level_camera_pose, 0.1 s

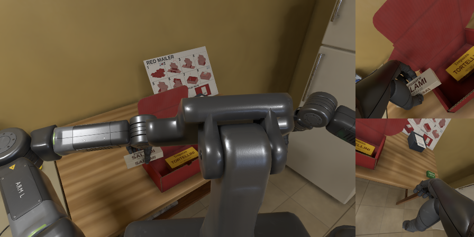R 321 505 552, 1 100 -7, -20 7 98, 74, tips 15 2 124, 22 91 125, 4 91 125, -13 92 122, -27 92 108. L -120 512 526, -3 100 6, 40 7 -91, 35, tips 14 -20 124, 21 -70 125, 4 -70 125, -12 -70 122, -27 -67 110. Base. Camera 1496, -1 57 82, 100 2 0
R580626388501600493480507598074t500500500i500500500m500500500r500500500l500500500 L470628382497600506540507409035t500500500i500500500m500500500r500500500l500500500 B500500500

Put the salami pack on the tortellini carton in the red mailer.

Rl499502500 L481628389497600506545506411019t499481496i500510497m500505498r500502499l499501499
